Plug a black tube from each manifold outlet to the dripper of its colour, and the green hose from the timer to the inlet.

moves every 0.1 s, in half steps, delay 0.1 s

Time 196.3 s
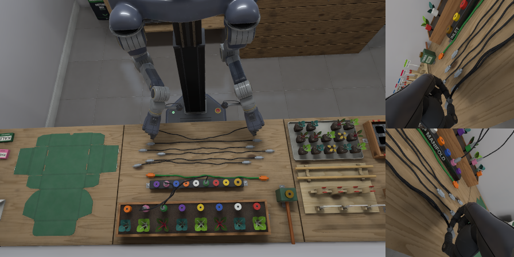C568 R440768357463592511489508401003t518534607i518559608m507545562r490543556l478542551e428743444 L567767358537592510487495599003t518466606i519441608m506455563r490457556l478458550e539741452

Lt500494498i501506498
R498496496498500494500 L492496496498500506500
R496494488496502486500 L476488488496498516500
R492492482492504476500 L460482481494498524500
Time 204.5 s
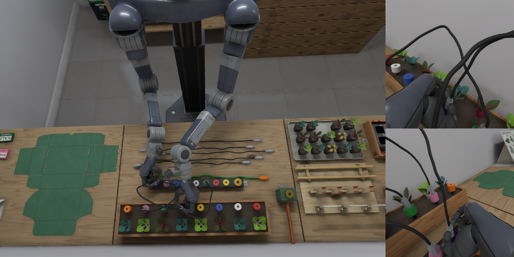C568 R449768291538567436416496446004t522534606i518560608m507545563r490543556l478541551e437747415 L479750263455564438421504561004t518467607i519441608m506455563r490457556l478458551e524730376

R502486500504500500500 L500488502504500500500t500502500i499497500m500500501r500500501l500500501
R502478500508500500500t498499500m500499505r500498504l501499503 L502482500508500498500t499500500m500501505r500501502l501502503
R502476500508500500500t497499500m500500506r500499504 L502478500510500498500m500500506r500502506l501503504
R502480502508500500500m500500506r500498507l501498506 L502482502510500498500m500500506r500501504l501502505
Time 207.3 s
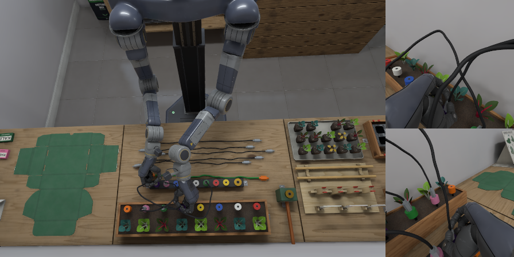C568 R449765291538570440416499446000t519536605i519556607m507544565r490540558l479541552e437747412 L479747263455568442421501562000t519463605i519444606m506456565r490460558l479460552e523727374

R504536500t499504499i500495499r500501499l500501499 L502536502i500504499l500499499
R504538502t499505498i501494498m500500499 L504540502t499496499i500505499
R504538502t499506498i501493498r499501499 Lt500494499i501506499m500500499r500499499
Rt499507498r499501499 Lt500493498i501506498r500499499
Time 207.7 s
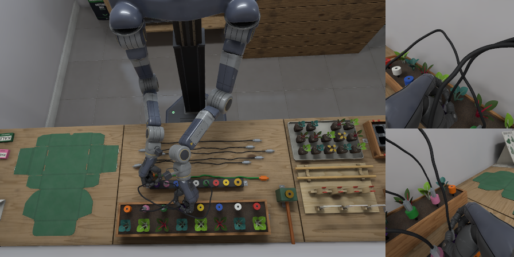C568 R449765291538570439416498446000t519536605i519556606m507545564r490541557l478542552e437747411 L478747263455568441421501562000t519464604i519445606m506455564r490458557l478459552e523727374

Rt499509497i501492497
Rr500501499 Lr500499499
Li501507498
R502540502i501491497 L502540500t499493498
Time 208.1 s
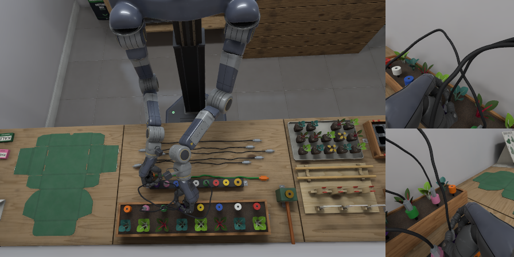C568 R449765291538570439416498446000t519536605i519556605m507545563r490542556l478542551e437747411 L479747263455568441421501562000t519463604i519445605m506455563r490458556l478458551e523727374

R502542502t500510496 L502544500
R502540500i502491497 L502546500
R502540502 L502540502
hold
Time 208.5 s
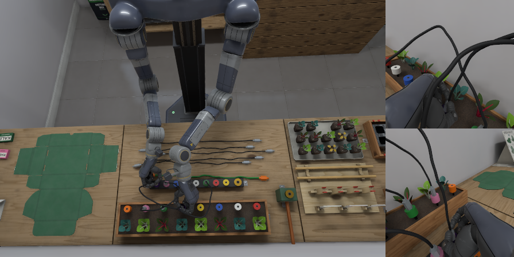C568 R449766290538570439416498446000t520536604i519556605m507545563r490543556l478542551e437747411 L479749262455568442421501562000t520463604i520445606m506455563r490457556l478458551e523727373

hold
hold
hold
hold
R502516502t498507498i499492498r500500501 L502518502t498496499i500505499m500500501r500500501
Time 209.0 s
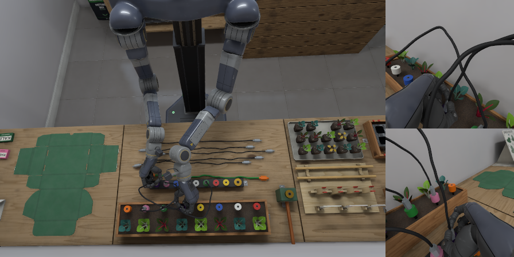C568 R449767291538570439416498446000t521537604i521556605m507545563r490543556l478542551e437747412 L479749262455568441421501562000t520463604i520445606m506455563r490457556l478458551e523727373

R502500502t497500501i498498500m500499505r500499502l501499503 L500500502t498502501i499498501m500501505r500502503l500501501e504498496
R502498500t497493502i498507501m500501507r500498507l501497505 L500498502t498508502i499491502m500499507r500502505l501502506
R502500502t498490502i499511501m500499510r500498508l500498504 Lt498510503i498489502m500501510r500502508l500502505
Rt498489504i498513502 Lt499511504i498489501m500500506
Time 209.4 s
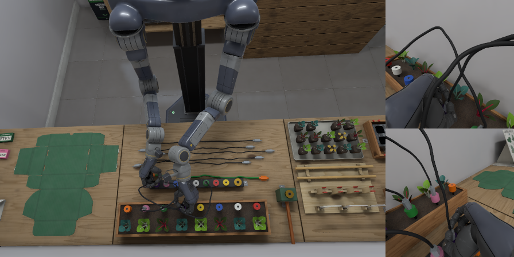C568 R449766290538571441416500446002t519535605i519558606m507545569r490541561l479540555e437747411 L479748262456569443421500561003t518466605i519440607m506456569r490459560l479460555e523727373

R502498504t498493501i498506501r500500504l500500502 L502494504t499506501i499495500m500501504r500500504l500500502
R502482504t499498499 L502480504t500501499r500500502
R500466504t500501499 L504464504i500501500l501500502
R496450510l501500502 L510446514
